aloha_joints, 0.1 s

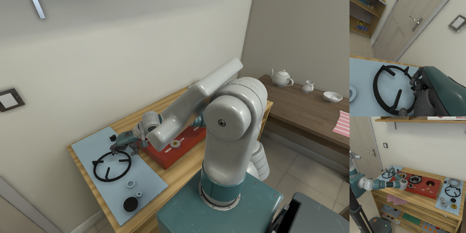R joints 62 47 -65 115 60 -54 18, 533 -17 934, 14 15 -98, 66 72 20, 35, tips 15 12 111, 15 81 112, 6 44 74, -10 40 66, -21 39 59. Torso joints 657. Base. Camera -24 183 1558, 57 -55 -61, -71 -70 -4
[1.079, 0.812, -1.130, 2.001, 1.054, -0.946, 0.310, 0.37, 0.015, 0.012, 0.111, 0.015, 0.081, 0.112, 0.006, 0.044, 0.074, -0.010, 0.040, 0.066, -0.021, 0.039, 0.059, 0.657, 0.000, 0.000, 0.000]

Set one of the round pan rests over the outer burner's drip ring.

[1.068, 0.787, -1.136, 1.985, 1.014, -0.943, 0.335, 0.37, 0.015, 0.012, 0.111, 0.015, 0.082, 0.113, 0.006, 0.044, 0.074, -0.010, 0.041, 0.066, -0.021, 0.039, 0.059, 0.657, 0.000, 0.000, 0.000]
